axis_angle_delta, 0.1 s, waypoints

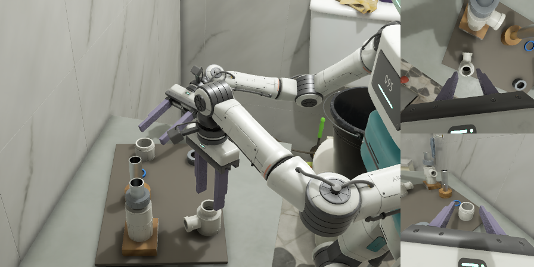R 686 -174 75, 65 69 -31, 73 -68 0, 76. L 531 113 109, 0 0 -100, 58 -81 0, 57. Base. Camera 558 913 852, 0 -81 -58, -100 -1 2

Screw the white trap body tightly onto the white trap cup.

right position: 0.0 -0.1 0.1; rotation: -0.04 -0.30 -0.95 0.4
left position: 0.0 0.0 0.0; rotation: 0.23 -0.71 -0.67 0.5
base: 0.1 0.0 0.0
